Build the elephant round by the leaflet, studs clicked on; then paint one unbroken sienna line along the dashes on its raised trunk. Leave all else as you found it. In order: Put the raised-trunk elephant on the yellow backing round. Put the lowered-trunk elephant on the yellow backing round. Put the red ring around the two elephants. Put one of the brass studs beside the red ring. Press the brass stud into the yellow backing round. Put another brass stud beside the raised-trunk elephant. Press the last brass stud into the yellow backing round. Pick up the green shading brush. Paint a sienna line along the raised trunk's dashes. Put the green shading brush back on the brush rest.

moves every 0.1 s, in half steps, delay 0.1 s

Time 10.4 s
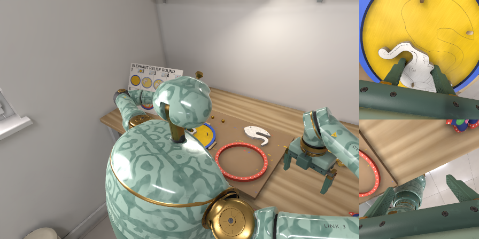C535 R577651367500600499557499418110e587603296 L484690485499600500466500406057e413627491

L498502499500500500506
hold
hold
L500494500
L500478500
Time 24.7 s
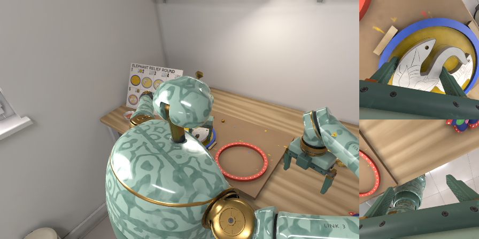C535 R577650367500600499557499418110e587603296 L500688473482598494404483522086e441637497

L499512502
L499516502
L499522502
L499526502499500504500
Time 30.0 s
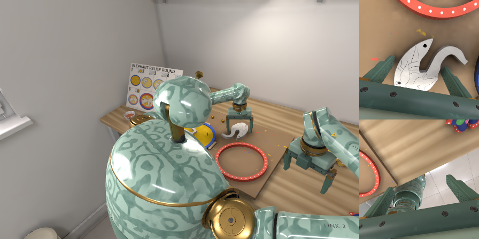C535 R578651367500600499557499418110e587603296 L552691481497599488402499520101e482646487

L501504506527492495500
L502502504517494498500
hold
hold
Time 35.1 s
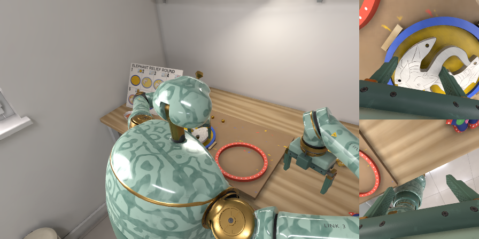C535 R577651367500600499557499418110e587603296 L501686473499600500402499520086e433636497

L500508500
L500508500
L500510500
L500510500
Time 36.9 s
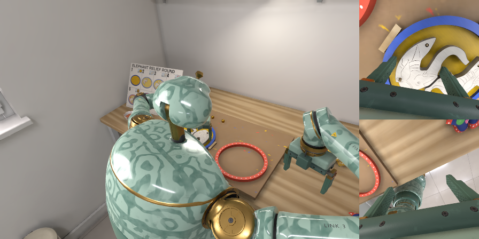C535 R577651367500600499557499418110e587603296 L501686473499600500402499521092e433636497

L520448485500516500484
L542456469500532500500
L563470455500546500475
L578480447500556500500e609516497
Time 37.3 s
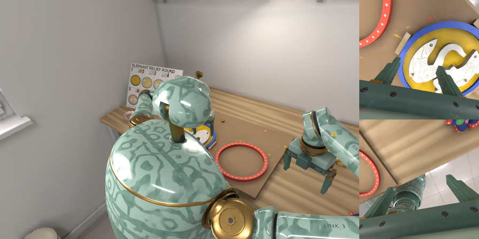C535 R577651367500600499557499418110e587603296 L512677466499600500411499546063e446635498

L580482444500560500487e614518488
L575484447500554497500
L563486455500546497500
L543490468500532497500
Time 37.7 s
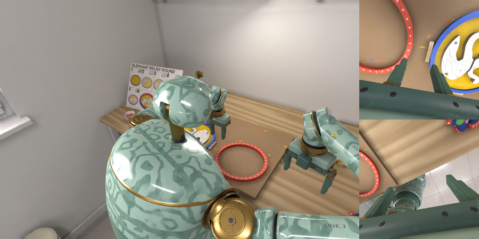C535 R578651367500600499557499418110e587603296 L526674457500600500432500573050e468638495

L526494480501520498500
L512498491500510500500
hold
hold
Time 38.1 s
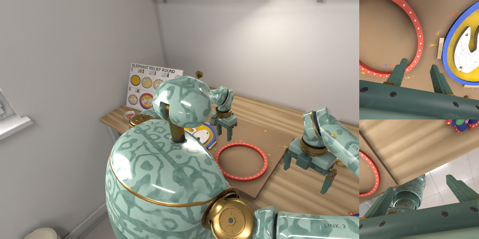C535 R578651367500600499557499418110e587603296 L530674454499600500439500580050e472638493

hold
L494524495501500498487
L487550490500500500480
L487564490
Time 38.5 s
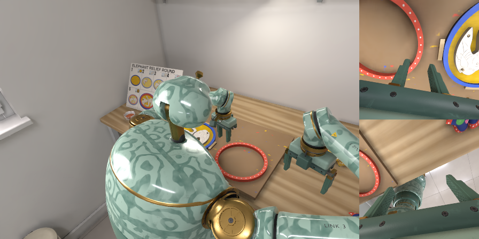C535 R577651367500600499557499418110e587603296 L528681453499600500440500580030e471642493

L491562493
L495548496
L498530499
L498514499
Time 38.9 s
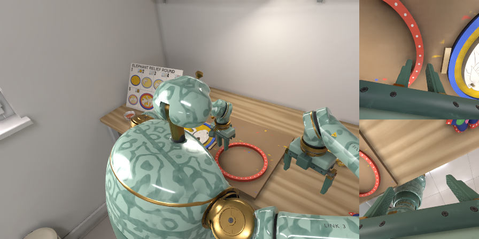C535 R577651367500600499557499418110e587603296 L527690452499600500439500580030e469650491

L498504499
hold
hold
L500500500500498500470
hold
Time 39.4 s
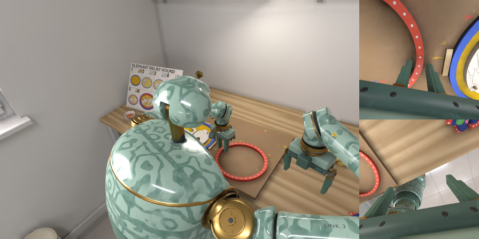C535 R577651367500600499557499418110e587603296 L527690452499600500439500579014e469650491

hold
L498498499
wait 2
L500484500
L499466502
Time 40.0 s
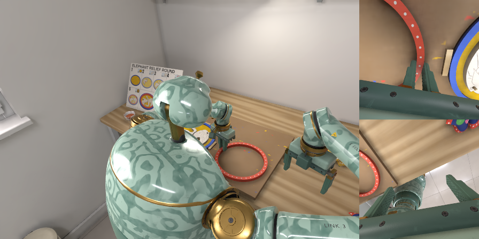C535 R577651367500600499557499418110e587603296 L527689452499600500439499579014e469649491

L493450505500502500500e500468510
L484444513
L467456532500504500500
L451474553500506500500
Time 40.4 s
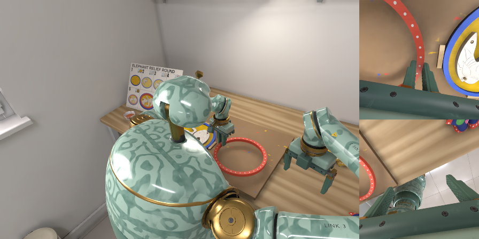C535 R578651367500600499557499418110e587603296 L525680454499600500440499580014e466642494

L440488567500506500500
L433496575500506500500
L431500578500508500500
L428500578500508500500
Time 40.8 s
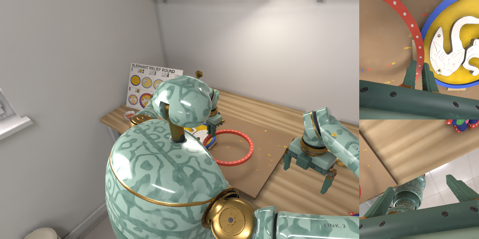C535 R577651367500600499557500418110e587603296 L512678469500600500444500583014e445640497

L428500578502508501500
L429498577502508501500
L431498578500508500500
L431500578500506500500
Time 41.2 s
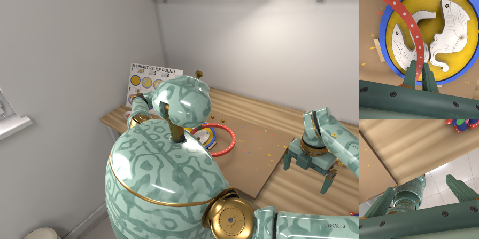C535 R577651367500600500557500418110e587603296 L495678488499600500450500587014e424635494

L433500575500506500500
L436502572500508500500
L447508560
L460514545503504500500
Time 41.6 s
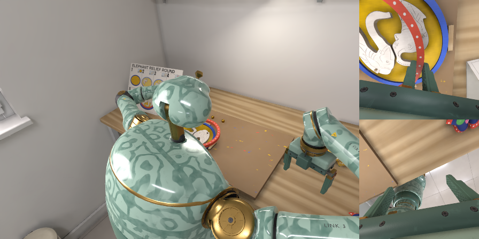C535 R577651367500600500557500418110e587603296 L482678501499600500454500589014e411626490

L476514524
L489510511500502500500
L498506503
hold
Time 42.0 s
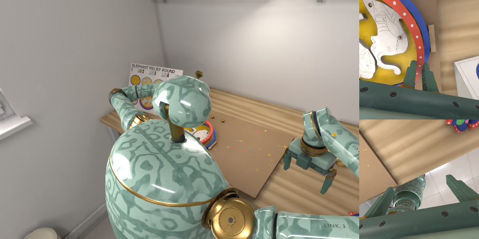C535 R577651367500600499557499418110e587603296 L478681506499600501456499590014e408624488

L498498499
hold
L498500499
L497506498498498499500
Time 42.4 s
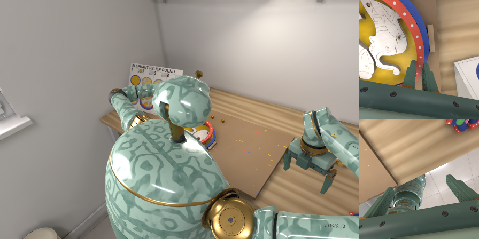C535 R577651367500600499557499418110e587603296 L478682506499600501456499590014e408624488

L497512498500498497500
L497512498
L497512500
L499508502503500502500
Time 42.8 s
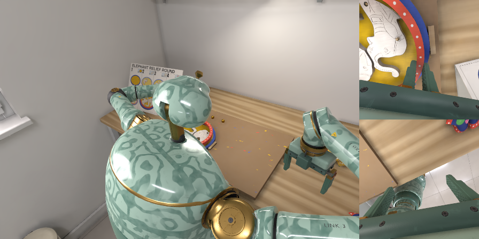C535 R577651367500600499557499418110e587603296 L477684506500600501455499589014e407623488

L500502500506500502500
L501500496
L502502491
L502508494496500499500
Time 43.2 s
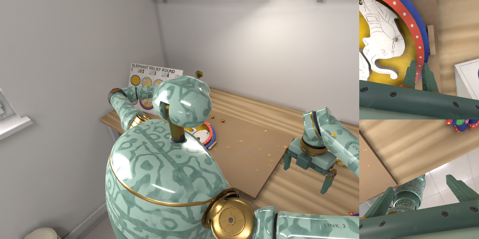C535 R577651367500600499557499418110e587603296 L477685506498600504455496589014e408623488

L501514498492500497500
L500514500491500495500
L497512500492500497500
L497506500497500498500
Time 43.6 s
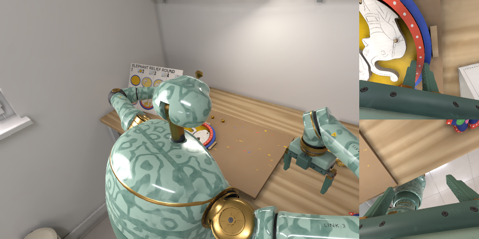C535 R577651367500600499557499418110e587603296 L478688506500600499455501589014e408623488

hold
hold
L500502500500500500510
hold
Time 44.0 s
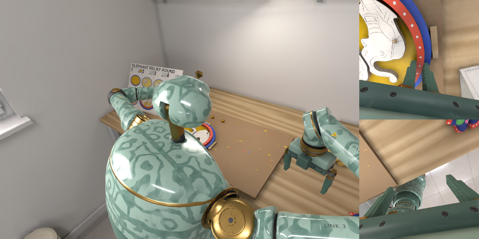C535 R577651367500600499557499418110e587603296 L477689505501600498455502589023e408623488

hold
hold
L498498499
L498482499
L500464500
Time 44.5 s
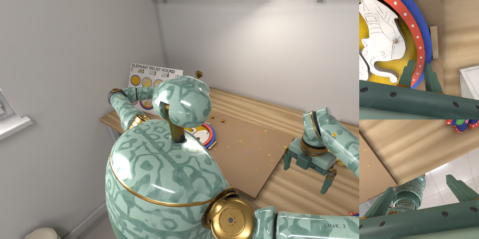C535 R577651367500600499557499418110e587603296 L477687506501600498455502589024e407623488

L512450504
L528448509500502500508
L556462516
L581476523502504501506
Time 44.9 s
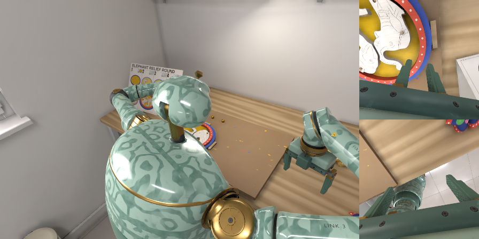C535 R577650367500600499557499418110e587603296 L484678507501600498456502590032e413628491

L597486528502504501500
L603490530503504500506
L605490532503506500500
L605490532503506500507
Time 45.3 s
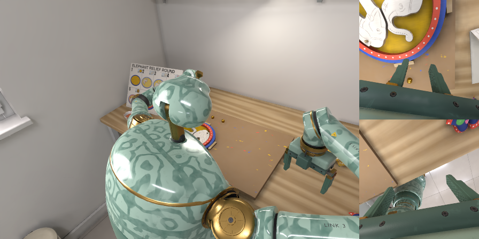C535 R577650367500600499557499418110e587603296 L507675515500600498460502592051e437640496

L596492527503504500500
L581494523
L557494515503502500500
L535496510
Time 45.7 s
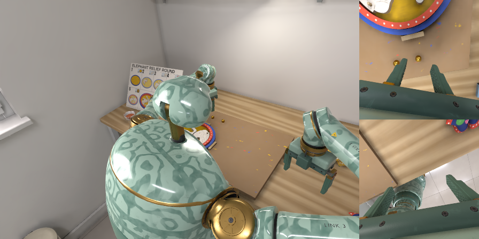C535 R578651367500600499557499418110e587603296 L522674519500600499461501592051e457641496

L516498505
hold
hold
hold
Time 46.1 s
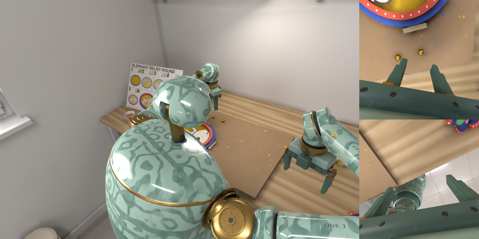C535 R577651367500600499557499418110e587603296 L524674520500600500462500592051e459641496

L497516500502500501493
L494534501502500501483
L490550500
L490558500
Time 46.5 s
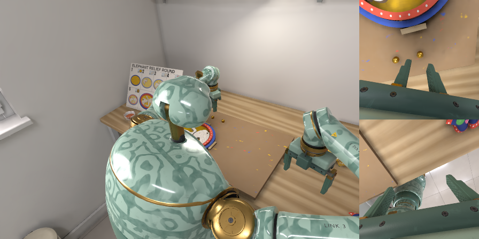C535 R578651367500600499557499418110e587603296 L523680520499600500462500592034e458645495

L493554499
L497544500
L500528500
L498518499
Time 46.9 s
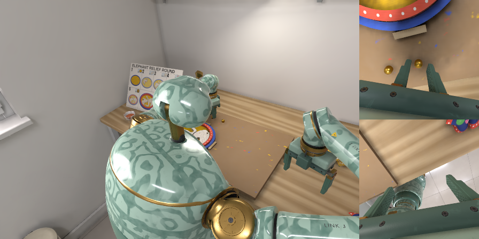C535 R577651367500600499557499418110e587603296 L522690520499600500462500592034e457650494

hold
hold
L500498500
L500498500500500500466
hold
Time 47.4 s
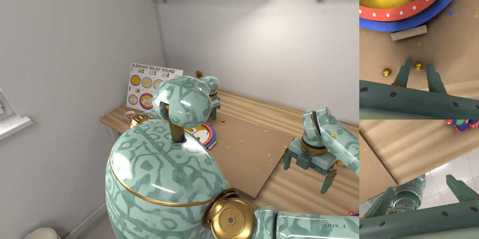C535 R577651367500600499557499418110e587603296 L522691520499600500462500592034e456651493

hold
hold
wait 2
L498484499
L498466499500502500500
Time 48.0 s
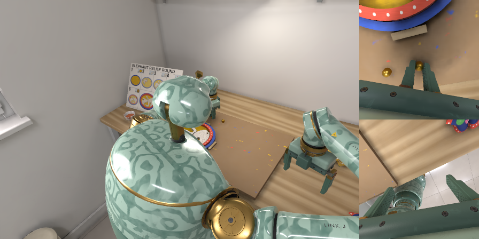C535 R577651367500600499557499418110e587603296 L522691520499600500462500592017e456650494

L496448492500504500500
L492442478500506500500
L484456452499514502500
L476474427499524502500
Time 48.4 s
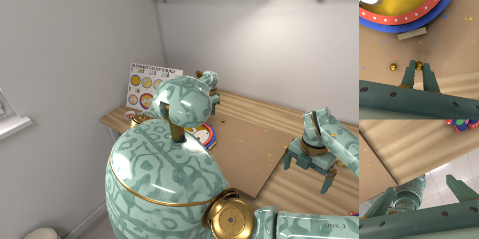C535 R577651367500600499557499418110e587603296 L520680515500600501467499594017e454645496

L469490410499530502500
L465498399499532502500
L466502397499532502500e469504501
L468506401498532503500e478508498
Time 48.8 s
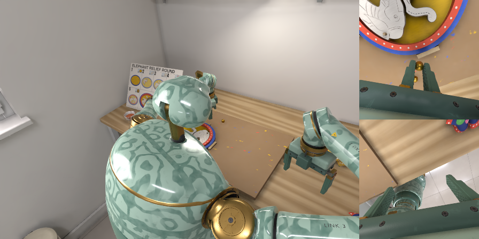C535 R577651367500600499557499418110e587603296 L515678498500600502486498599017e445644496

L473512418496526502500
L478514437497520500500
L487516462497512500500
L495514481499506502500
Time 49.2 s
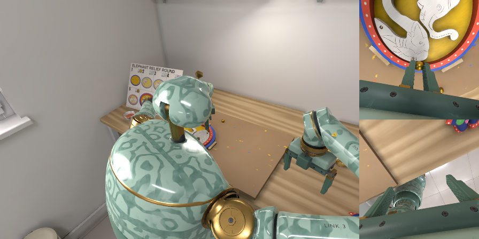C535 R577650367500600499557499418110e587603296 L510681482499600501504499600017e443646496

hold
hold
hold
L502502497500502500500
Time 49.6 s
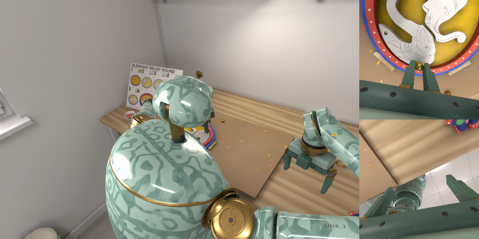C535 R577651367500600499557499418110e587603296 L510682481499600500505500600017e443646495

L505506497
L504508498501502498500
L500506500
L499506502
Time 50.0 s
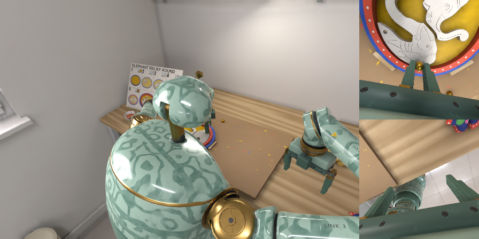C535 R577651367500600499557499418110e587603296 L511684480499600501507499600017e443648495

L500506500
L498508499
L498508499
L500506500
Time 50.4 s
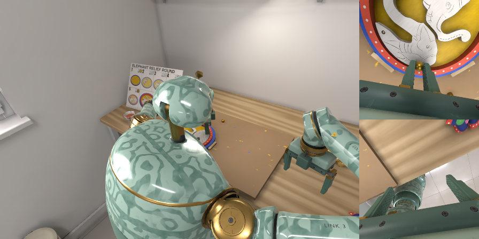C535 R577651367500600499557499418110e587603296 L511686480499600501506499600017e443649495

L500506500
hold
hold
hold
L498502499499500502510
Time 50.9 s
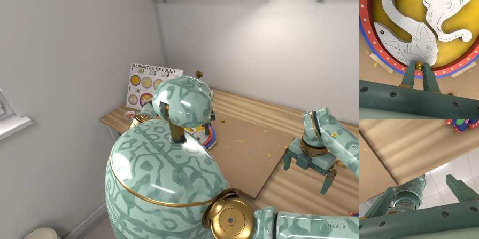C535 R577651367500600499557499418110e587603296 L511686481499600501507499600017e443649494

L498502499499500502508
L498502499500500500500
hold
L500490500
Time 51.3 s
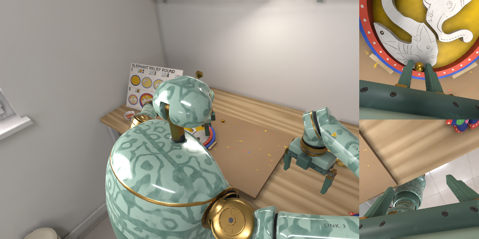C535 R577651367500600499557499418110e587603296 L511687480499600500507500600025e443649494

L500474500
L500470500
L500478500
L500490500
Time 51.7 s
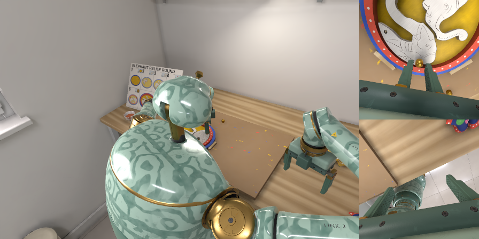C535 R577651367500600499557499418110e587603296 L511682480499600501507500600025e444646496

hold
hold
L498498499500500500475
hold
hold
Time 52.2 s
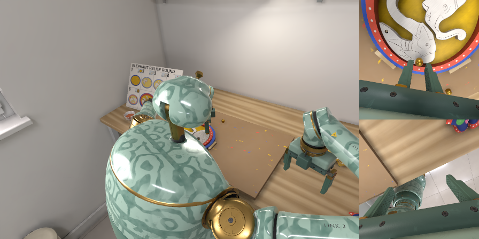C535 R577651367500600499557499418110e587603296 L511682481499600500506500600011e444646496

hold
L500502500
L500508500
L498512499
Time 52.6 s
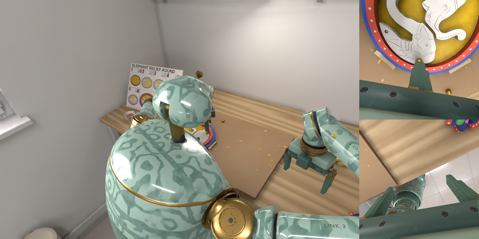C535 R577651367500600499557499418110e587603296 L511683481499600500507500600000e444646495

L498510499
hold
hold
hold
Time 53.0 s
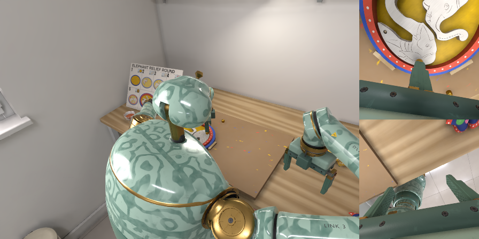C535 R577651367500600499557499418110e587603296 L511683480499600501506500600000e443647495

L498508499
L500514500
L500518500
L500520500
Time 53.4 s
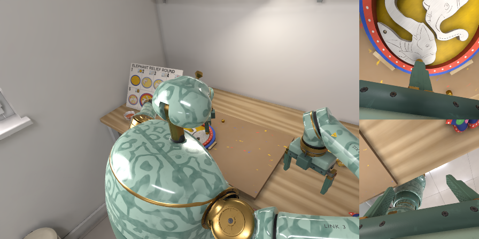C535 R577650367500600500557499418110e587603296 L511684480500600501506499600000e443647495

L500520500
hold
hold
L500502500
L500482503499500502510
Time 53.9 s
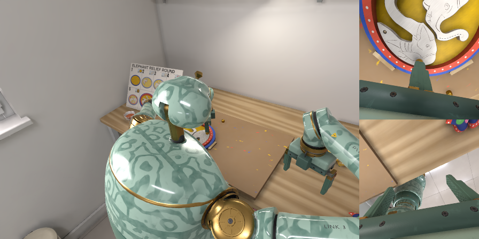C535 R578651367500600499557499418110e587603296 L511683481499600501507500600000e443647495

L510460510500494500507
L520448520500488500513
L542462543498480499500
L560480565498470499517
